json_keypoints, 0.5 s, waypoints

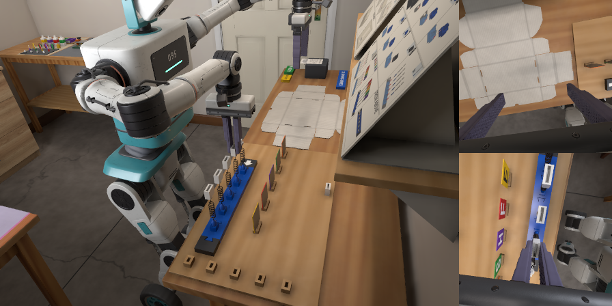R 367 -95 164, 1 -1 -100, -100 -4 -1, 13. L 464 363 284, 0 0 -100, 0 -100 0, 128. Base. Camera 692 -838 700, -35 75 -56, 93 37 -8
{"right": {"points": [365.2, -93.6, 283.8, 383.2, -94.0, 164.0, 350.0, -95.3, 163.7]}, "left": {"points": [464.0, 363.0, 404.3, 464.5, 288.8, 284.4, 464.2, 436.8, 284.2]}, "base": [0.0, 0.0, 0.000]}

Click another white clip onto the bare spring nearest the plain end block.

{"right": {"points": [365.7, -96.9, 282.1, 375.9, -96.2, 162.2, 355.7, -96.9, 162.1]}, "left": {"points": [466.4, 361.5, 404.0, 466.6, 287.3, 284.1, 466.3, 435.3, 283.9]}}
